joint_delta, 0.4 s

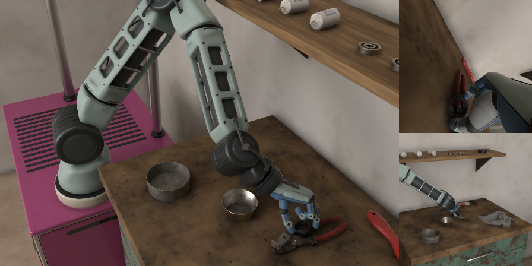R joints 98 -36 112 120 -58 -42 36, 811 279 20, 51 1 -86, 36 91 23, 23, tips 12 14 105, 13 63 106, 5 37 62, -8 34 55, -18 33 50. Camera 1228 -186 682, -72 37 -58, 46 89 0

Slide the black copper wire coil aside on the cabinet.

R500500500500500500500483t501504499i501494499m500500498r500500498l500500498
